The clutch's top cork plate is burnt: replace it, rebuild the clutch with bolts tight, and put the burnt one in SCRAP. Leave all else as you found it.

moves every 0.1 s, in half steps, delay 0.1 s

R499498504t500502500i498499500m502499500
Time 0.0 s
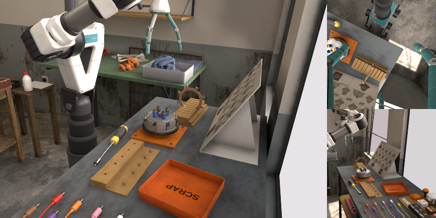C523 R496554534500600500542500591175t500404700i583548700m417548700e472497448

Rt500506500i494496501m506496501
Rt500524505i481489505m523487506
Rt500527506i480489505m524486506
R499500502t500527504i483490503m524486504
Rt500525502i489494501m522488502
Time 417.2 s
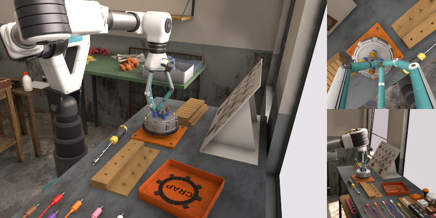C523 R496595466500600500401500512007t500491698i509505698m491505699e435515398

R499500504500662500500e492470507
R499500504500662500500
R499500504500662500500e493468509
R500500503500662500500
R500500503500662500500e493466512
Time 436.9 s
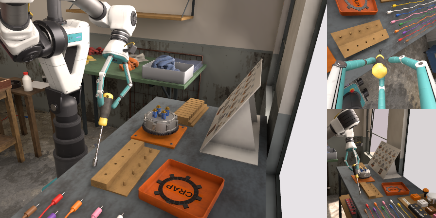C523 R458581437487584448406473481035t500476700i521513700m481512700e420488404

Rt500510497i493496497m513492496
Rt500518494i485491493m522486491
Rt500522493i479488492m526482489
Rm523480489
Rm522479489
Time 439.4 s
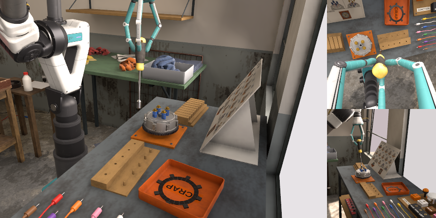C523 R484541459499598483413490452026t500478699i513509697m483511699e416478411

R566510536523486500500
R554518532520488500500
R533524523i488491494
R517526513
R505518506
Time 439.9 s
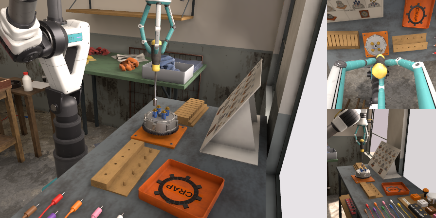C523 R495544466499600497417497444025t500478699i512508696m482510700e426485411

R499510504501500498500
Ri489491495m522477488
hold
hold
hold
R498498499506500502500i490492496
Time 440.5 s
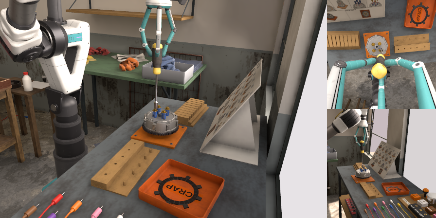C523 R496546466500600498417498444025t500478699i512508696m482510700e427486410

R499496494513500503500
Re491512483
hold
hold
hold
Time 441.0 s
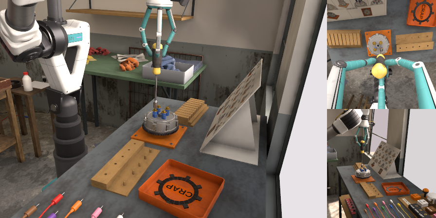C523 R496546465498600503417500444026t500478699i513508696m482510700e426488408

hold
Rt499521493i491491496
hold
hold
hold
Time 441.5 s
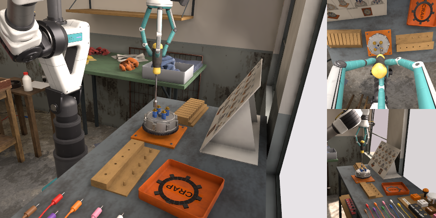C523 R496546465498600503417501444026t500478699i513507696m483510699e426487408

Rt499521493i491492496m522476488
R499500504
hold
Rt499521494i492493497
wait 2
R498502503500508500500
R496508505500518500500
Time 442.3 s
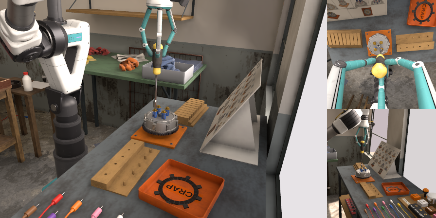C523 R496546465498600503417501444026t500477699i513507697m483510699e426488408

R495512504498526499500
R495512504498534499500
R495508504498564499500e482482504
R496508505499598502500t499521493i493493497e476468512
R496508505500626503500e470458520
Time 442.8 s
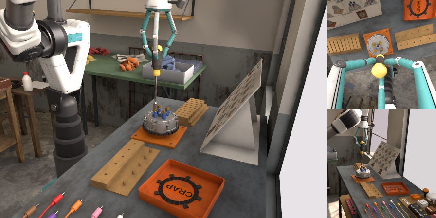C523 R495548466500600503408501461026t500477699i514507697m483510699e424487407

R495508506500640503500e467454523
R495508506500644500500e468452528
R497508508499644502500e469450534
R495508509499634502500e473452538
R498508509499624502500
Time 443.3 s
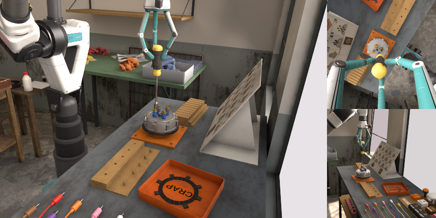C523 R495548466502600503413501549026t500477699i514506696m483510699e418477413

R499508507500616500500e490478520
R499508507500612500500e495486514
R501508506502610501500e502498504
R501508506502608501500e503494510
R502508507502608501500e506500505
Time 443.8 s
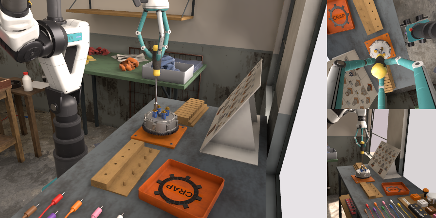C523 R495548467504600500476501597026t500477698i514506696m483510699e415471418

R502508507502610501500e510504503
R504510505502610501500e510504503
R503510502502610501500e512504501
R503510502499610502500t499522494i493495498e511500506
R503508502499608502500e510502503
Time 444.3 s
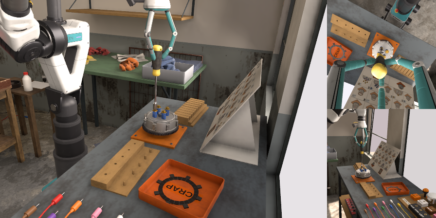C523 R496548467503600499549500587026t500477698i514506696m483510699e416470420

R503508502499608502500e509500507
R503508502500608500500e509504502
R504502501500610500500e505500504
R502498501500610500500e504502501
R502498501500610500500e504502501
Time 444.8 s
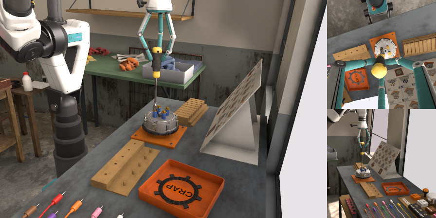C523 R497549467500600497595501531026t500477699i514507697m484510699e418470422

R502500501500608500500e508508493
R500500500500608500500
R501500498498608499500e505508494
R501500498498608499500
R501500498498608499500e505508491
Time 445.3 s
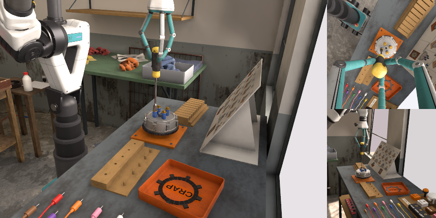C523 R497549467498600498590501457026t500477699i515506697m484510699e419470423

R500498497500608500500
R497500498500608500500e501508488
R497500498500608500500e499508489
R496500499500608500500e498510486
R496500499500610500500t499522493i490497497m518475489
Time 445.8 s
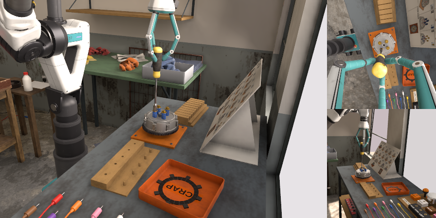C523 R497549466497600499538501407026t500477699i516506697m485511699e419470422

R496500502500604500500
R496500502500580500500
R498500503500552500500
R500498503500480500500t499522493i486499496m515472489e505508491
hold
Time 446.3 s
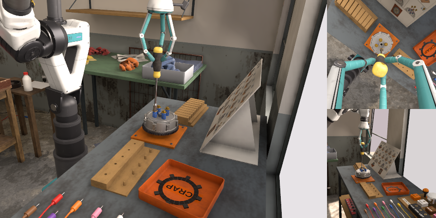C523 R496549466497600502476501403026t500477699i518504697m489513698e417468423

hold
hold
hold
R498498503499522502500
R498496503497540500500t499522493i487498496m517474489
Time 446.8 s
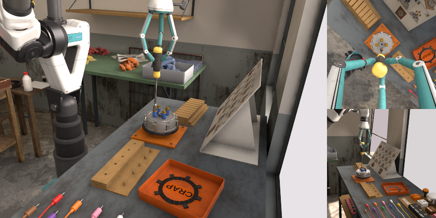C523 R496549465497600501491501400026t500477699i516506697m486511699e418470422

R498496503497542500500
hold
R499498502500496500500i485499496m515472489
R500498503
hold
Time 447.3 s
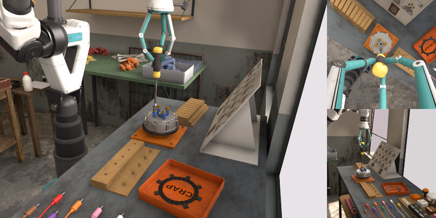C523 R496549465497600501474500403026t500477699i517506697m487512699e417468424

Ri484499496
hold
R498498503500496500500
R499498504500472500500
R501496506500450500500
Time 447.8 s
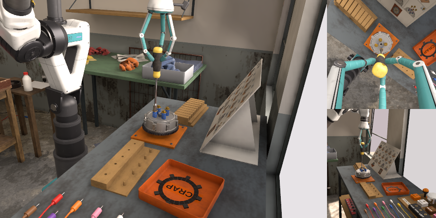C523 R496549465497600501479500402026t500477698i516507697m486512699e418469423

R501496506500452500500e511516486
R500492503500470500500
R498484503
R498474503t499521494i490495496m522476489
R499470504
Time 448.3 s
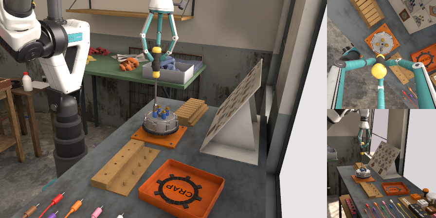C523 R496549466497600500503500400026t500477699i511509696m481509699e419471421

R499470504500492500500
R499482507500454500500t499521493i492494496m524478488
R502490507500408500500e521530476
R505496509500372500500e530544468
R506496512500354500500t499521494i493493497e536548467
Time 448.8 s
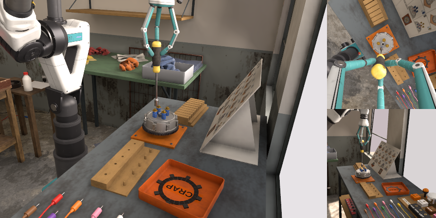C523 R497545466497600500523501403026t500478698i511509696m480509700e420472420

R506498515500350500500e537552468
R507498513500348500500e536552470
R507498513500348500500t499521494i494493497m525479488e536552473
R510496513500348500500t499521494e535552474
R509496515500348500500t499521493e536552477
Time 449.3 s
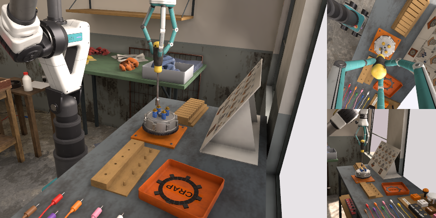C523 R498545468499600497595500469026t500478699i511508696m481509700e427481414

R510498513500348500500t499521494i494493497e534554479
R509498512500348500500t499521494e533554480
R510498510500348500500t499521494m525478488e532554482
R510498510500348500500t499521494e532554484
R510498510498348499500t499521494i493493497m524478488e519532492
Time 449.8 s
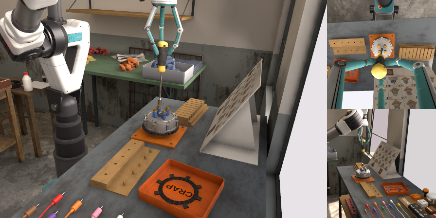C523 R501545470502600498574500568026t500478699i513508696m482510699e434491411

R511498509500348500500t499521493e515526494
R512496507498348499500t499521493m523477488e510514497
R511496506500348500500t499521494e510514497
R512498504500348500500t499521494e508512499
R512498504500348500500t499521494e510512500
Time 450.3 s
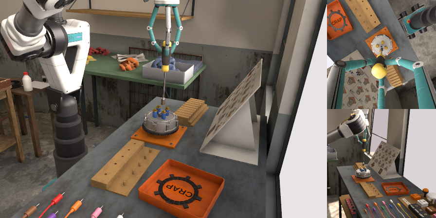C523 R503544471503600501478500597026t500478699i513508696m483510699e437496410

R510498503498348499500t499521493e506504502
R510496503498348499500t499521494e508506503
R510498500498348499500t499521494e504498505
R510502500500348500500t499521494e513514503
R510506500500356500500t499521494i493493498e518526499
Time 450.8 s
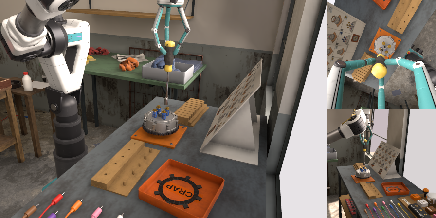C523 R506545471501600503404500529026t500478699i513508696m483510699e439497411

R506506502500394500500t499521494
Rt499521493i493493497
R499500504500476500500t499521494m523476488
Rt499521494
Rt499521494m522476488
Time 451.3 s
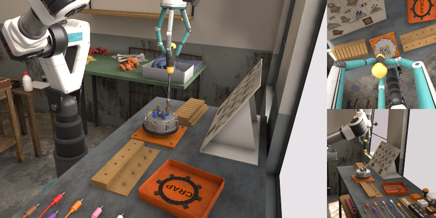C523 R507546470499600503407500463026t500477699i514507697m483510699e442501411

Rt499521493i493494497
Rt499522493
Rt499522493
R499500502498504499500t499521493
R499506502498514499500t499521493
R498510503498522499500t499521493
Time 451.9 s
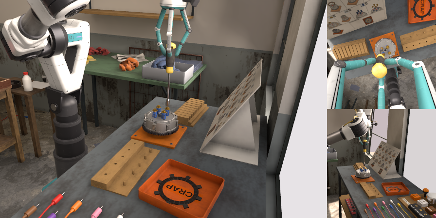C523 R507546471499600503407500463026t500477699i514507697m483510699e442501411

R496512505500526500500t499521494
R496510505500546500500t499521494e491494495
R496506505500582500500t499521494e483478499
R495504506500614500500t499521493
R495500509500634500500t499521493e474460505
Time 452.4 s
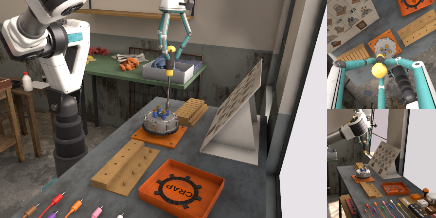C523 R507549471500600503400500496026t500477699i514507697m483510699e441500410

R495500509500642500500t499521493e474458508
R498500509500644500500t499521494e473450515
R499500507500638500500t499521494
R501500508500628500500t499521494
R501500508500618500500t499521493e484464518
